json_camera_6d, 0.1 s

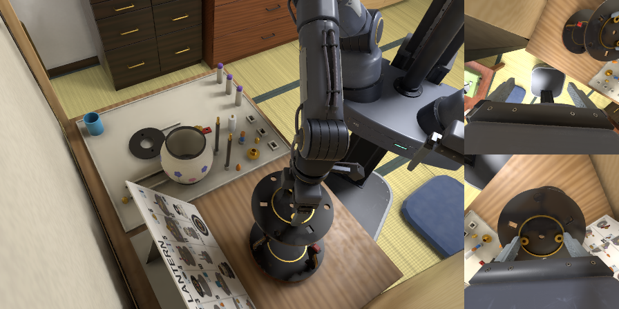R 140 105 746, -6 58 81, -2 81 -58, 89. L 409 48 642, -7 58 81, -83 -48 28, 110. Base. Camera 861, 7 -58 -81
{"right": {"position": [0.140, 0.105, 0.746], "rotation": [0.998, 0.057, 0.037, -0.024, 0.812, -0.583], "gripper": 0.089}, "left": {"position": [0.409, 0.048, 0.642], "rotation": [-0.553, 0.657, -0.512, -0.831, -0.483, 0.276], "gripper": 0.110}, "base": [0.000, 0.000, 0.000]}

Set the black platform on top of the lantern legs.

{"right": {"position": [0.153, 0.135, 0.751], "rotation": [0.990, -0.069, 0.127, 0.130, 0.810, -0.572], "gripper": 0.079}, "left": {"position": [0.410, 0.048, 0.642], "rotation": [-0.552, 0.657, -0.513, -0.831, -0.483, 0.276], "gripper": 0.110}, "base": [0.000, 0.000, 0.000]}
